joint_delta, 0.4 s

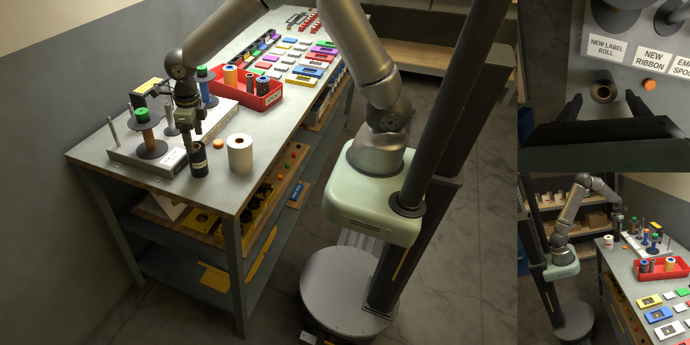R joints -15 29 9 100 -6 52 10, 522 199 985, 0 -1 -100, 30 -95 1, 80. Torso joints 535. Base. Camera 24 815 1546, 32 -67 -67, -91 -42 -1

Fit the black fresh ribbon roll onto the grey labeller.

R500528498517496452498500 B500500500
